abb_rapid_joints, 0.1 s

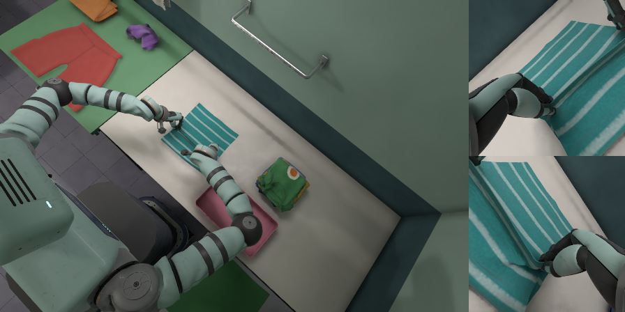R joints 75 39 -84 96 66 -76 97, 508 -59 22, -17 -3 -99, 97 17 -17, 0, tips 9 39 103, 17 36 103, 4 44 107. L joints 53 50 -59 102 65 -70 80, 505 130 23, -19 -18 -96, -97 15 17, 0, tips 11 -38 104, 18 -42 106, 5 -43 106. Torso joints 225. Base. Camera 266 -272 1037, 29 13 -95, 65 -75 10
T_ROB_R: MoveAbsJ [75.0,38.7,-83.8,96.2,66.4,-76.0,97.1], vmax, fine, tool0;
T_ROB_R: g_MoveTo 0.0;
T_ROB_R: Set_thumb [8.9,39.3,103.1];
T_ROB_R: Set_index [17.4,35.7,102.9];
T_ROB_R: Set_middle [4.1,44.0,106.7];
T_ROB_L: MoveAbsJ [52.8,49.7,-59.4,102.0,65.0,-69.8,80.1], vmax, fine, tool0;
T_ROB_L: g_MoveTo 0.0;
T_ROB_L: Set_thumb [10.7,-38.1,104.5];
T_ROB_L: Set_index [18.5,-42.5,105.6];
T_ROB_L: Set_middle [5.3,-43.5,105.6];
Set_torso [225.4];
Set_base [0.0,0.0,0.0];

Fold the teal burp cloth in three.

T_ROB_R: MoveAbsJ [74.9,39.2,-83.8,97.2,65.7,-76.3,97.9], vmax, fine, tool0;
T_ROB_R: g_MoveTo 22.4;
T_ROB_R: Set_thumb [12.8,17.7,105.0];
T_ROB_R: Set_index [18.4,58.2,105.8];
T_ROB_R: Set_middle [3.4,59.6,105.6];
T_ROB_L: MoveAbsJ [52.4,49.8,-59.1,102.5,64.1,-69.6,80.9], vmax, fine, tool0;
T_ROB_L: g_MoveTo 20.5;
T_ROB_L: Set_thumb [12.8,-20.3,104.4];
T_ROB_L: Set_index [18.0,-59.7,105.6];
T_ROB_L: Set_middle [3.4,-58.2,105.5];
